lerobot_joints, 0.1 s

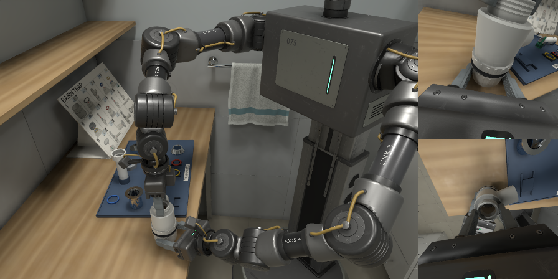R joints 93 3 -112 71 -70 10 13, 583 -69 133, 0 0 -100, -56 -83 0, 46. L joints 54 18 -104 71 11 6 -119, 578 -58 21, 38 -87 -33, -92 -40 0, 65. Torso joints 813. Base. Camera 815 502 729, -48 -69 -54, -81 58 -2
{"right_j1.pos": 93.3, "right_j2.pos": 3.3, "right_j3.pos": -111.7, "right_j4.pos": 70.7, "right_j5.pos": -70.4, "right_j6.pos": 10.4, "right_j7.pos": 12.9, "right_grip.pos": 42, "left_j1.pos": 53.7, "left_j2.pos": 17.8, "left_j3.pos": -103.8, "left_j4.pos": 71.3, "left_j5.pos": 11.3, "left_j6.pos": 6.2, "left_j7.pos": -118.6, "left_grip.pos": 59, "t1.pos": 813.1, "forward.pos": 0.0, "left.pos": 0.0, "turn_left.pos": 0.0}

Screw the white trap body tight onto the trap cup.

{"right_j1.pos": 93.7, "right_j2.pos": 3.3, "right_j3.pos": -112.1, "right_j4.pos": 71.1, "right_j5.pos": -70.1, "right_j6.pos": 10.6, "right_j7.pos": 42.7, "right_grip.pos": 33, "left_j1.pos": 53.8, "left_j2.pos": 17.9, "left_j3.pos": -103.8, "left_j4.pos": 71.6, "left_j5.pos": 11.4, "left_j6.pos": 6.2, "left_j7.pos": -118.6, "left_grip.pos": 50, "t1.pos": 811.2, "forward.pos": 0.0, "left.pos": 0.0, "turn_left.pos": 0.0}
